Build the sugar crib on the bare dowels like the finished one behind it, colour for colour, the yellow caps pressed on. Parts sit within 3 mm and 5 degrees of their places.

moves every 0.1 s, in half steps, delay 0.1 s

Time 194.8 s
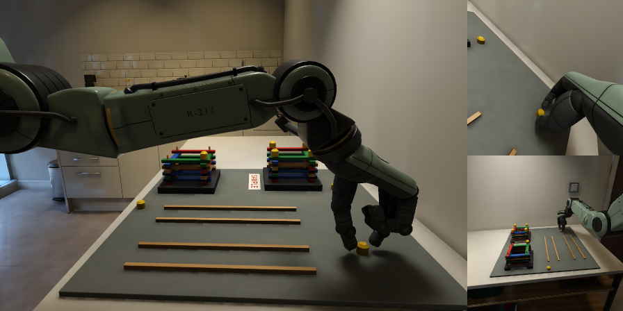C516 R547563350500600500599500514011t519535649i521577650m508553590r487549580e432508340

R500508500
hold
hold
Rt500504500i499498500
Rt500505500i500497500
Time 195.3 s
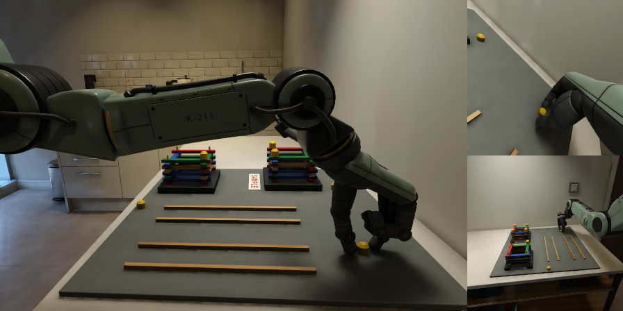C516 R547564350500600500599500513011t519535649i521577650m508553590r487549580e432508340

Rt500506500i500496500
R502504501t500507499i500496500
Rt500507499i500496500
Rt500508499i500496500
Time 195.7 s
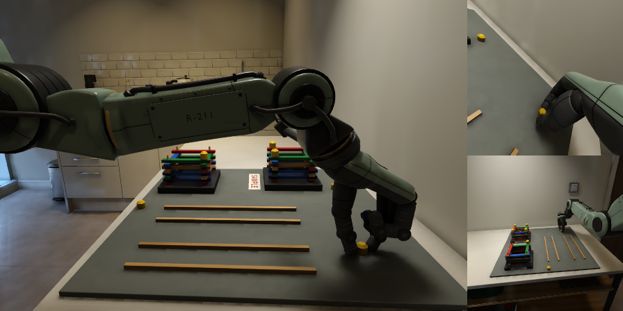C516 R547564350500600500599500514006t519538649i521573650m508553590r487549580e432508340

Rt501505499i500498499
Rt501511496i501492497m500500497r500500497
Rt502518494i502485495m500499496r500500496
Rt503520493i503484494m500500496
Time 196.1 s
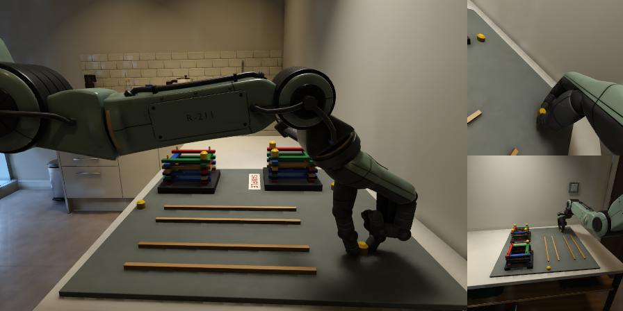C516 R547564350500600500599500514004t519539649i521571650m508553588r487549578e432508341

Rm500500496r500500497
Rm500500496r500500497
R499494502m500500496r500500497
R498480503t502518495m500500496r500500497
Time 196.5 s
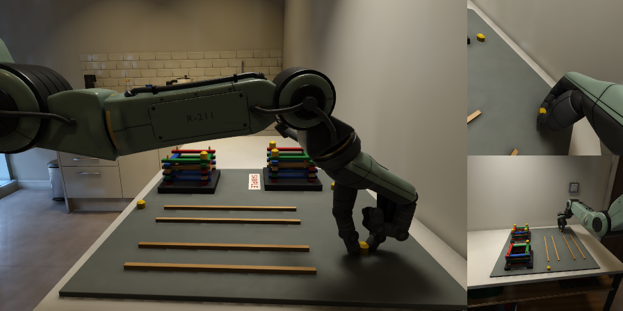C516 R547564350500600500599500513002t519541648i522571649m508553583r487549574e432508340

R485462511t502517495m500500496r500501497
R461450529500496500500
R439450546500492500500m500500497r500501497
R427458557500488500500
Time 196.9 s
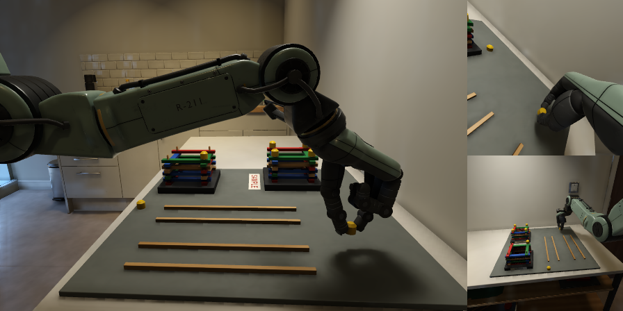C516 R541556355500600500599500515002t519541649i522572650m508553579r487550571e428511342

R421466562499486502500m500501498r500501498
R420470564499484502500
R420470564501482503500t503517495m500501499r499502499
R420470564501480503500
